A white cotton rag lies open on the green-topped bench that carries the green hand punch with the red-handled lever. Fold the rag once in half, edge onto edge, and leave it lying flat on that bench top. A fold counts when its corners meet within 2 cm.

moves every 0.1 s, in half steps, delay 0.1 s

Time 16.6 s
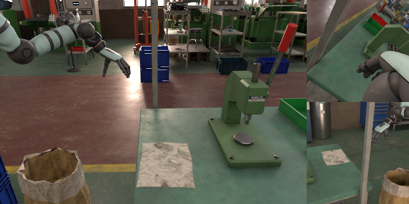C525 R455585514500600500600500502096t515488623i526605624m505606625r484606622l460602603e373547471

hold
Rm500498500
Rm500481499r501490501l500498501
Rm500456485r504458494l505476507
Rm500445462r505437467l511447495
Ri500499500m500459456r503449447l512440467
Rm500482469r501478457l507462454
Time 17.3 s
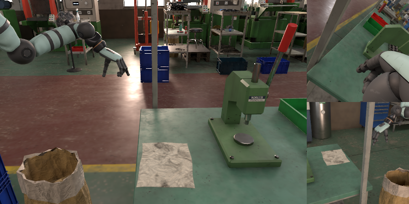C525 R455585514500600500600500502076t515488623i526605624m505553599r489550603l469561606e373547471

Rr500496479l502490466
Ri500501500m500499494r500499493l499501485
Rm500500495r500500495l500501494
Rl500500496 B505501500
B517505500
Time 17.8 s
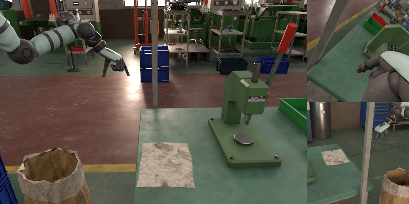C525 R455585514500600500600500502072t515488623i526605624m505543575r489540567l473538561e373547471

B530509500
B535510500
B528508500
hold
hold
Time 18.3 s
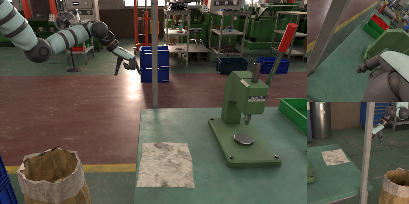C525 R470585518500600500600500502072t515488623i526605625m505543574r489540566l473538560e386547475

hold
hold
hold
hold
hold
R526498491497496497500
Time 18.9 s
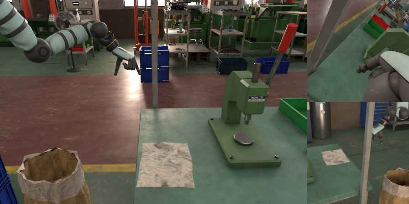C525 R469585518500600500600500502072t515488623i526605625m505543574r489540566l473538560e386547475

R553494481494494494500
R575490473491492493500
R585490470491488493500
R590492462491486493500
R587496459489486493500
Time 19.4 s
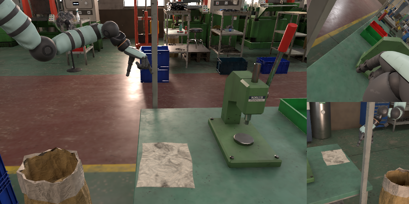C525 R487583511506600493599495510072t515488623i526605625m505543574r489540566l473538560e393545474

R587496457489486493500
R585496453492486494500
R583500445492484496500
R579504440492482496500
R575508435493480498500
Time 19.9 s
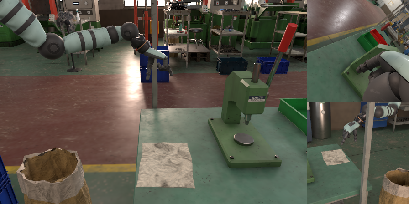C525 R510583498511598484597493525072t515488623i526605625m505543574r489540566l473538560e405542467

R569510431494480500500
R559510428496480499500
R550514425498480501500
R538518421499478504500
R531516419499478504500
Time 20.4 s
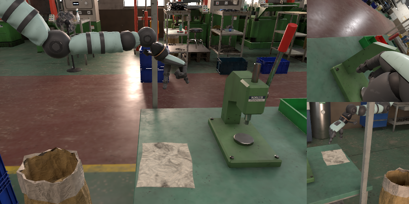C525 R526585480514597482591495541072t515488623i526605625m505543574r489540566l473538560e416538455

R518518417502480506500
R505518418505480507500
R493516415505478509500
R483514417508478510500
R472512414510478509500
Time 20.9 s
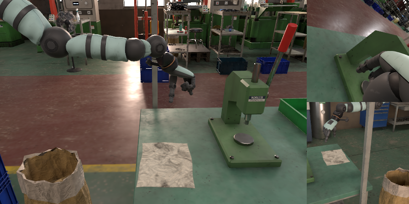C525 R529591455510599486580500560072t515488623i526605625m505543574r489540566l473538560e423533437

R459512415510480511500
R448508419512480511500
R444502424512480511500
R448500436510484509500
R461498456509488507500
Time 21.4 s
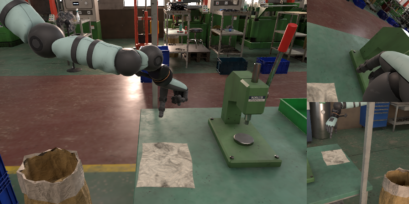C525 R516593433503600497567500574072t515488623i526605625m505543574r489540566l473538560e425528418

R476500479
hold
hold
hold
hold
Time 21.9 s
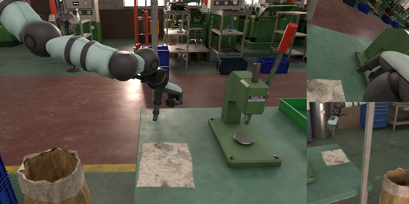C525 R512593430501600500564499577072t515488623i526605625m505543574r489540566l473538560e425526412

R500506500
R500516500e502514499
R500528500e502528499
R500536500e502536499
R500544500e502538499
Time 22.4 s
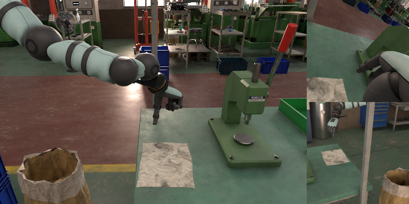C525 R512597429500600500564499577072t515488623i526605625m505543574r489540566l473538560e425529412

R500548500e500538500
R500540500e500536500
R500536500e502536499
R500536500e502536499
R500536500e502536499
